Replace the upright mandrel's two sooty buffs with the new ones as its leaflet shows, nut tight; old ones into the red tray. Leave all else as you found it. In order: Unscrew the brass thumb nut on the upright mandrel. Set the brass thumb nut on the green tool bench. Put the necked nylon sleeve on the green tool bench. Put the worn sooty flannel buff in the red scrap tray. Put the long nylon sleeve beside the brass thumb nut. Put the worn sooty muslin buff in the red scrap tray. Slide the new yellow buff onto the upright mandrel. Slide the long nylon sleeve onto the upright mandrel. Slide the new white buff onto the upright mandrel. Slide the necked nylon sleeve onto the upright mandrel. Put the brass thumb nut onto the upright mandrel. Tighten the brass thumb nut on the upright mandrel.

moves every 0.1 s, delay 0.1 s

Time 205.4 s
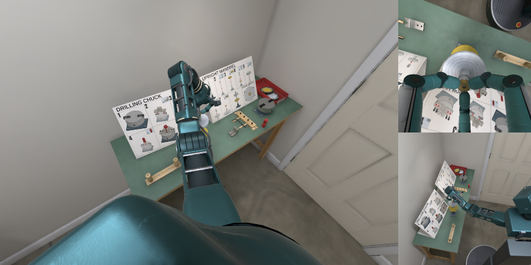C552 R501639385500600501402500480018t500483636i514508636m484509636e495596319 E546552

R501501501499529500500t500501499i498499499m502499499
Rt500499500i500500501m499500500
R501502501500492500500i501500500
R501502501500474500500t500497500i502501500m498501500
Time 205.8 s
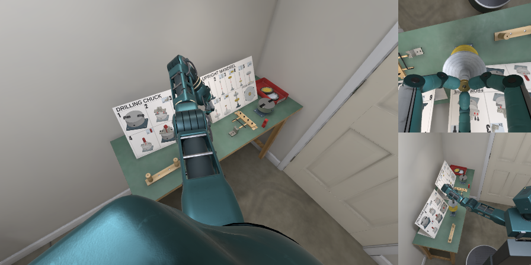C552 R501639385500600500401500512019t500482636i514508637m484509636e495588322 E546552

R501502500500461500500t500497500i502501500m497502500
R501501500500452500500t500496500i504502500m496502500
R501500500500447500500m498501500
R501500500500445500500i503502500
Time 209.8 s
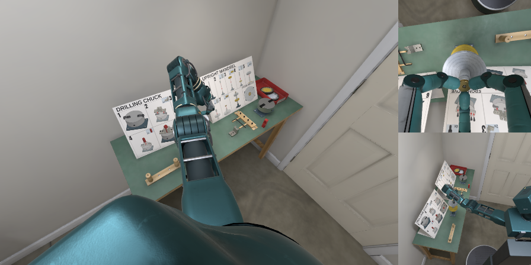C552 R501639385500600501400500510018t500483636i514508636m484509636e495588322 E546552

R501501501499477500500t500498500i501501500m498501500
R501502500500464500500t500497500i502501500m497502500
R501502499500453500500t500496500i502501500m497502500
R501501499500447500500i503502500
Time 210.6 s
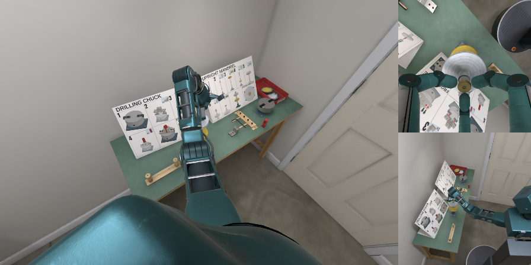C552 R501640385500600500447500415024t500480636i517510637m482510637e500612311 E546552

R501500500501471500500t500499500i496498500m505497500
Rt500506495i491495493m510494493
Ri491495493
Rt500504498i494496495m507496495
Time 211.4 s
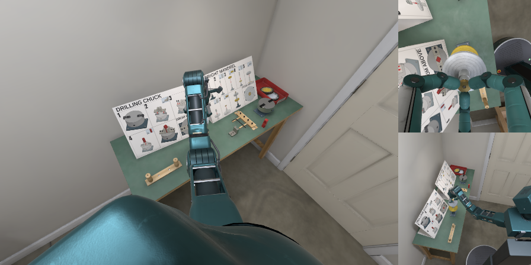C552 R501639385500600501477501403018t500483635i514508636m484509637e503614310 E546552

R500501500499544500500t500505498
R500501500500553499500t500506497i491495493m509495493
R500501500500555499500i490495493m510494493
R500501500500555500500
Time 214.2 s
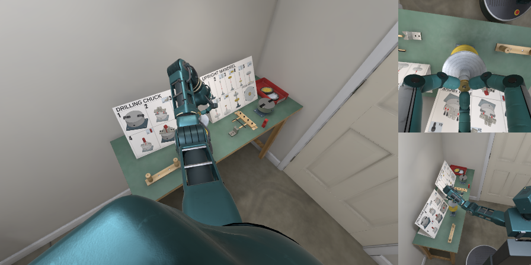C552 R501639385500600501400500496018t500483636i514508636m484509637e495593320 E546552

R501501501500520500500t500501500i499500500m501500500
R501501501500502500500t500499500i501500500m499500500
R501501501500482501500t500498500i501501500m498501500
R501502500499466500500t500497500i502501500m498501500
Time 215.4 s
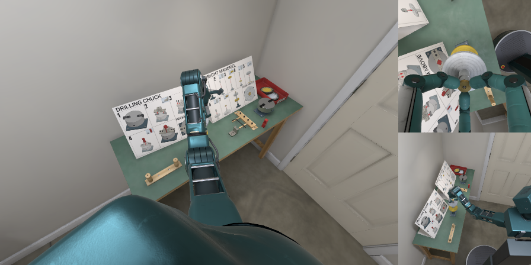C552 R501639385500600501477501403019t500483636i515509637m484509637e502613310 E546552

R500501499500517500500
R500501499500540500500
R500501500500552500500i497499498
R500501500500555500500
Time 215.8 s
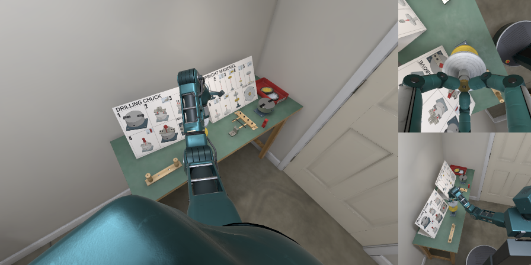C552 R501639385500600500438500422018t500483635i514508636m484509636e499610312 E546552

R500501501500555500500
R500501501500554500500t500501500
R501501501500548500500
R501501501499542500500
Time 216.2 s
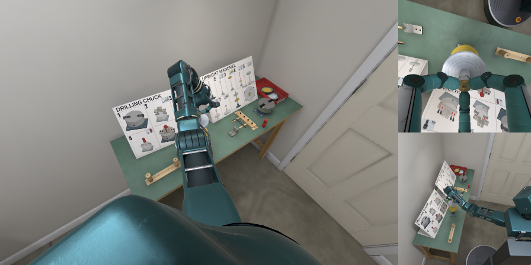C552 R501640385500600501401500486018t500483635i514508636m484509636e495596319 E546552

R501501501499531500500i499499500m502499499
Rt500500499i499500500m500500501
R501501501500495500500t500499500i501500500m499501500
R501501501500477500500t500498500i502501500m498501500
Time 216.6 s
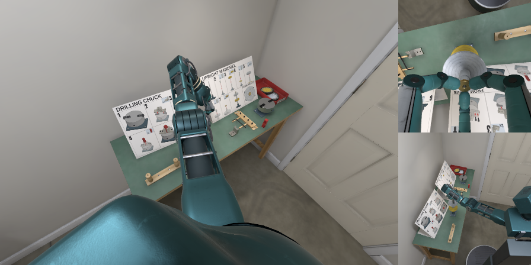C552 R501639385500600500400500509019t500483635i515509636m484509636e495587322 E546552

R501502500500463500500t500497501i502501500m497502500
R501501500500453500500t500496500i502501500m497502500
R500500499500448500500i503502500
R500500499500446500500i502501500
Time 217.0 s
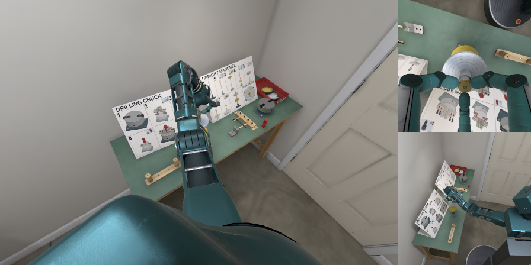C552 R501640385500600500413500450026t500479635i517510636m481511636e496604315 E546552

R501500500500445500500t500505501i497498501m504498500
R501500500500445500500t500505501
R501500500501452500500t500504501m504498500
R501500500501472501500t500499501i496498500m504497500
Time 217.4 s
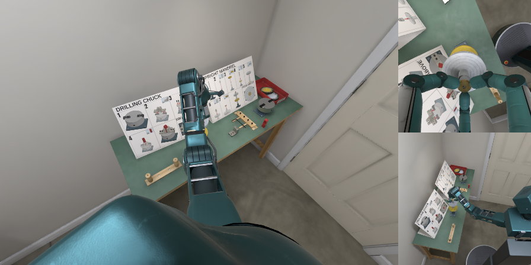C552 R501640385501600500471500404020t500482636i515509637m484509637e502613310 E546552

R501500500500497501500t500502499i495497497m505497497
R500501499499525500500t500502498i496498497
R500501500500544500500
R500502500500553500500m504498497
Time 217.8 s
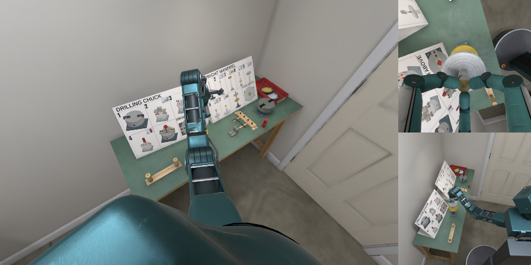C552 R501640385500600500449500414018t500482636i514508636m484509637e500611311 E546552

R500501501500555500500
R500501501500555500500
R500501501500553499500
R501501501499547499500
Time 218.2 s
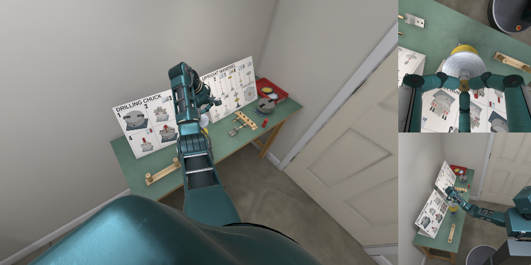C552 R501640385500600501403500474018t500482635i514508636m484509636e495599318 E546552

R501501501499540500500i498499499m503498498
R501501501500526500500t500501500i499499500m501499500
R501501501500510500500t500499500i501500500m499500500
R501501501499489500500t500498500m499501500
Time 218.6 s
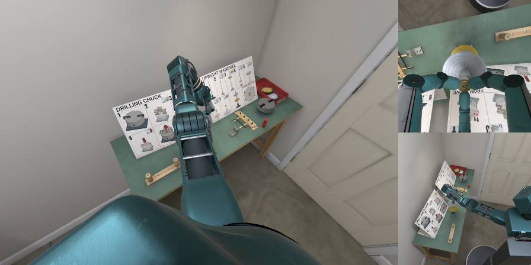C552 R501640385501600501401501513019t500483635i515508636m484509636e495586322 E546552

R501501501499472500500t500497500i501501500m498501500
R501501500500460500500t500497500i502501500m497502500
R501501499500452500500t500497500i503502500m497502500
R501501499500447500500
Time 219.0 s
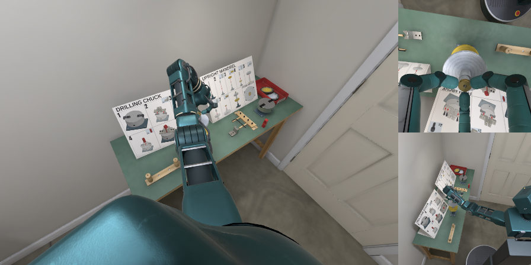C552 R501640385500600500407500463025t500479635i517510636m481511636e496601316 E546552

R501500499500445500500i503502500
R501500500500445500500t500505501i496498500m504498500
R500500500500445500500i496498500
R500500500501457501500
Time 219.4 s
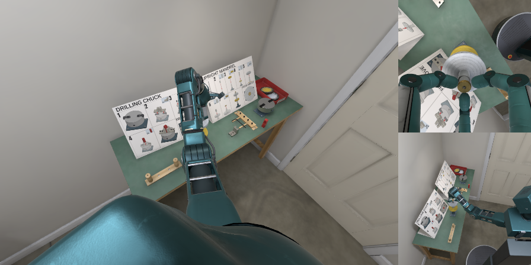C552 R501640385501600500461500408021t500482636i516509636m483510636e501612310 E546552

R501500500501478501500t500499500i496498500
Rt500503498i495497497m505497497
Rt500502498i497498498m504498497
R500500500t500503499i497498498m505497498
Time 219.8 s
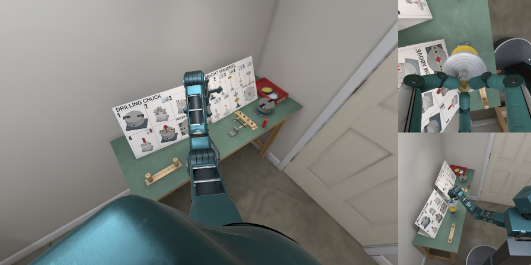C552 R501640385500600501480501402018t500483636i514508636m484509636e503614310 E546552

hold
hold
R500501500500522500500
R500501500499543500500m504498497
R500501500499554500500
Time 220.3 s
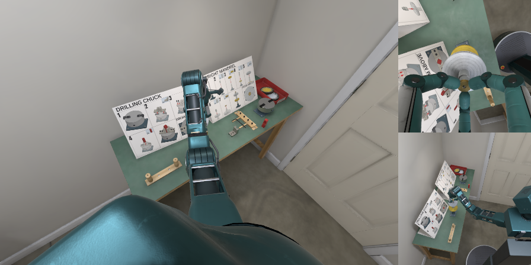C552 R501640385499600500452500412018t500483636i514508636m484509636e500612311 E546552

R500501500500555499500
R500501500500554499500
R500501501500553499500
R500501501500548500500
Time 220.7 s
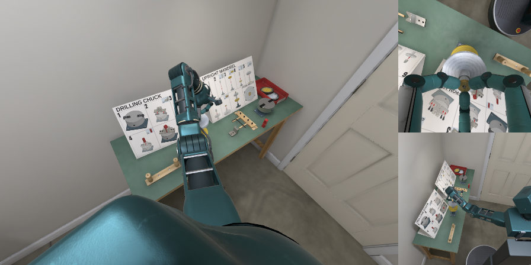C552 R501640385500600500404500471018t500483636i514508636m484509636e495600317 E546552

R500501501500542500500m504498498
R501501501500529500500t500501499i499499499m502499499
Rt500499500i499500500m499500500
R501501501500493500500i501500500
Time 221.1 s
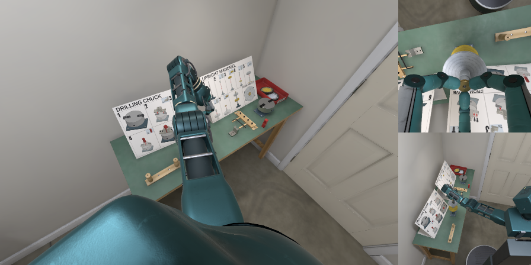C552 R501640385501600500401501513018t500483636i515508636m484509636e495586322 E546552

R501501501500475500500t500498500i501501500m498501500
R501501500500462500500t500497500i502501500m497502500
R501501500500453500500t500496500i503502500m496502500
R500501499500447500500i503502500m498501500
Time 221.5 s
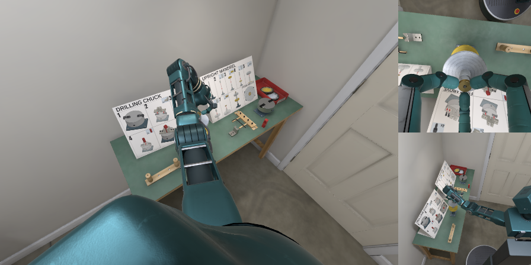C552 R501640385500600500406500466025t500479636i517510636m481511636e496601316 E546552

R500500499500445500500t500498500i503502500
R501500500500445500500t500506501i496498501m504498501
R501500500500446500500t500505501i496498501
R501500500501454501500t500505500i496498500m504498500
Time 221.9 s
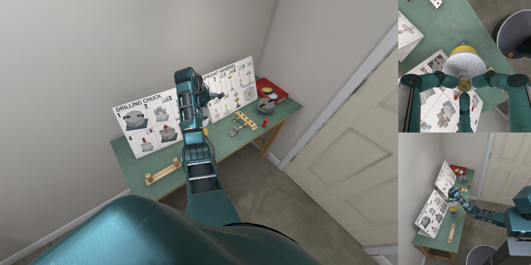C552 R501640385501600500458500409021t500482637i516509637m483510637e501612311 E546552

R501500500501474501500t500499500i496498500m505497500
R501501499500500500500t500506496i491495494m509495494
R500501499499527500500t500503498i496497497m505497496
R500501500500546500500t500502498
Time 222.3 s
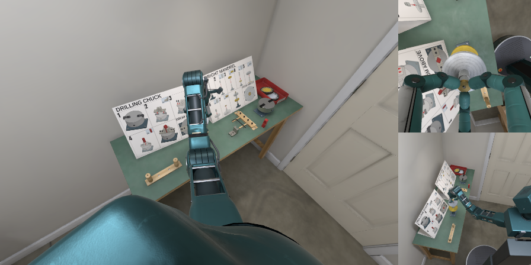C552 R501640385500600500464500407018t500483636i514508636m484509637e501613310 E546552

R500501500500554500500m504498497
R500501500500555500500t500502499
R500501500500555500500i497498498
R500501501500553499500
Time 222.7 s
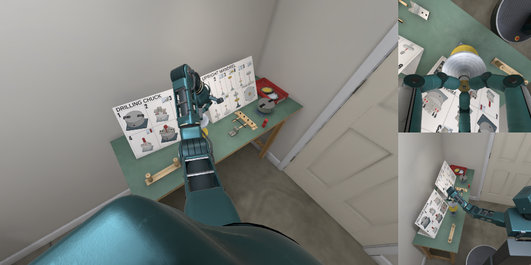C552 R501640385499600501409500459018t500483635i514508636m484509636e496603316 E546552

R500501501499546499500
R500501501499539500500t500501500i498499499m503498498
R501501501500524500500i499499500m501499500
R501501501500508500500t500499500i501500500m499500500
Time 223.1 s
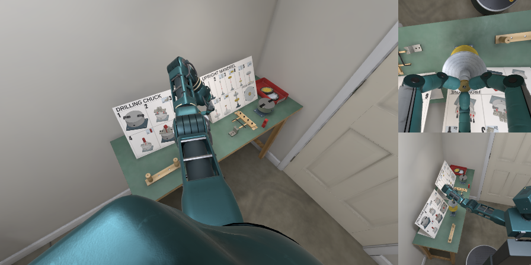C552 R501640385500600500401500512018t500483636i515508636m484509636e495586322 E546552

R501501501500488500500t500498500m499501500
R501501501500471500500t500497500i502501500m498501500
R500501500500458500500t500497500i502501500m497502500
R500501500500450500500t500497500i503502500m497502500
